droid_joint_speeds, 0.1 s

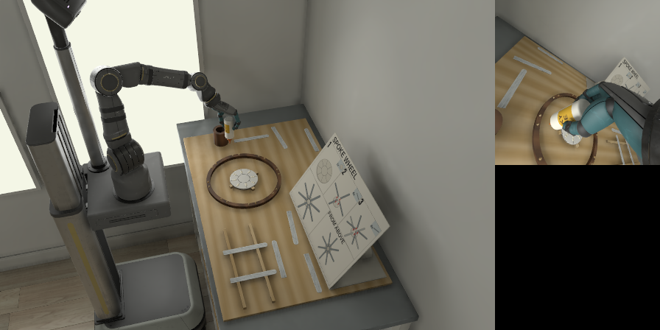R joints 63 -21 82 118 -11 40 57, 442 119 186, 1 0 -100, 90 -45 1, 28, tips 13 18 104, 17 59 106, 4 59 105. Torso joints 521. Base. Camera 199 -1287 1330, 16 71 -69, 97 -23 -2

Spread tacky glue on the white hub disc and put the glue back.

[0.10, -0.01, 0.56, -0.28, 0.08, 0.04, -0.08, 0.84, 0.000, 0.000, 0.000, 0.000, 0.000, 0.000, 0.000, 0.000, 0.000, 0.000, 0.000, 0.000, 0.00]
